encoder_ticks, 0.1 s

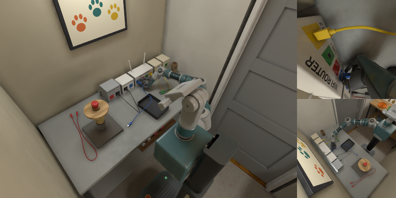R joints 68 59 -76 64 -57 50 -50, 695 -326 44, 76 65 -10, -18 5 -98, 6, tips 13 33 123, 15 65 125, 6 43 74, -10 41 63, -21 39 59. Torso joints 612. Base. Camera -103 376 961, 48 -49 -73, -70 -72 2
2826,2721,1179,2780,1403,2619,1482,6,13,33,123,15,65,125,6,43,74,-10,41,63,-21,39,59,612,0,0,2048

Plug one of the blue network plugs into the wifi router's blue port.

2813,2775,1157,2893,1347,2498,1564,15,20,23,126,15,64,125,6,43,74,-10,41,65,-21,39,60,612,0,0,2049
